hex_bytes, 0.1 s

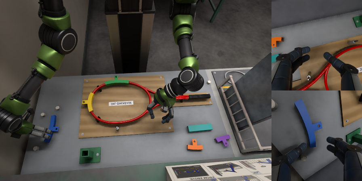R -429 768 157, 36 93 -7, 92 -36 -16, 50, tips 0 -34 146, 12 33 146, -12 33 147. L 119 683 217, -13 88 -45, -96 0 27, 34, tips 0 26 146, 12 -25 147, -12 -25 147. Base. Camera 825, 2 89 46, 100 -2 0

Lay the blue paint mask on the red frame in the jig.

7FC7D9865800800800AED800800800800800800800800800800800800800800800BAD800800800800800800800800800800800800
